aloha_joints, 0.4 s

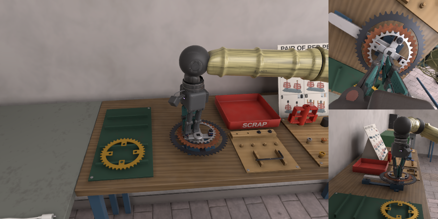R joints 112 30 85 103 110 91 -21, 685 -1 93, 0 0 -100, -100 -6 0, 9. Torso joints 431. Camera 119 229 558, 81 -20 -55, -25 -97 -2
[1.949, 0.519, 1.482, 1.792, 1.916, 1.596, -0.363, 0.08, 0.431]

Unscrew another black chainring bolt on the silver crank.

[1.883, 0.502, 1.558, 1.758, 1.865, 1.650, -1.194, 0.00, 0.431]
